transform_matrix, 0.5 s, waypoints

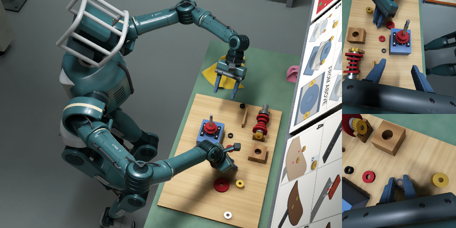R 582 -178 889, 45 28 -85, 53 -85 0, 21. L 522 56 1039, -18 -51 -84, -95 32 1, 62. Base. Camera 558 -1147 2521, -13 58 -80, 99 16 -4
right matrix: 0.718 0.527 0.455 0.582 0.447 -0.850 0.279 -0.178 0.534 0.003 -0.846 0.889; gripper: 0.021
left matrix: -0.265 -0.948 -0.178 0.522 -0.796 0.319 -0.514 0.056 0.544 0.005 -0.839 1.039; gripper: 0.062
base: 0.000 0.000 0.000

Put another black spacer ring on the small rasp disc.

right matrix: 0.721 0.523 0.454 0.580 0.438 -0.852 0.286 -0.176 0.536 -0.007 -0.844 0.910; gripper: 0.011
left matrix: -0.265 -0.948 -0.178 0.521 -0.796 0.319 -0.514 0.056 0.544 0.006 -0.839 1.039
